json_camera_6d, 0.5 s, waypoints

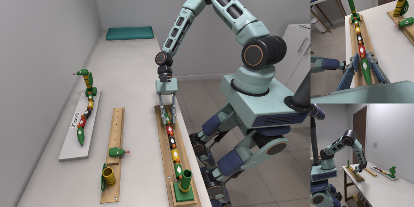R 62 71 752, 7 98 -16, -99 6 -8, 28. Base. Camera 589, -1 -77 -63
{"arm": {"position": [0.062, 0.071, 0.752], "rotation": [0.074, -0.163, -0.984, -0.995, 0.057, -0.084], "gripper": 0.028}, "base": [0.000, 0.000, 0.000]}

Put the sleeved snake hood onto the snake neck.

{"arm": {"position": [0.040, 0.056, 0.708], "rotation": [0.074, -0.161, -0.984, -0.995, 0.057, -0.084], "gripper": 0.054}, "base": [0.000, 0.000, 0.000]}
